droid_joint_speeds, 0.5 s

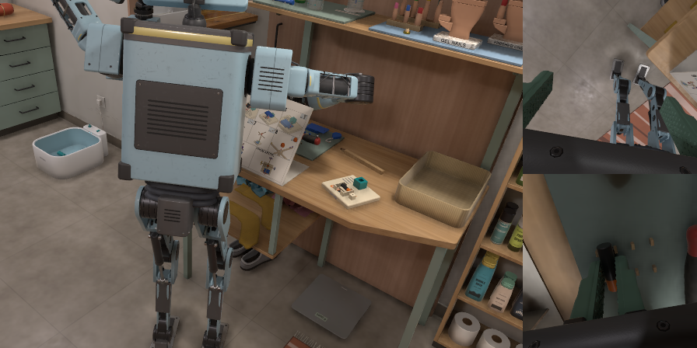R joints 86 63 -100 108 -108 68 -10, 402 -342 30, 1 0 -100, 86 -51 1, 13. L joints -12 135 39 119 -54 74 -130, 380 261 358, 0 0 -100, 0 -100 0, 110. Torso joints 485. Base. Camera -1281 -305 900, 85 4 -53, 10 -99 8

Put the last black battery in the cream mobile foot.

[0.16, 0.20, 0.07, 0.15, 0.25, 0.20, 0.27, 0.91, -0.01, 0.00, 0.00, 0.00, 0.00, -0.01, 0.00, 0.00, 0.002, 0.000, 0.000, 0.000]
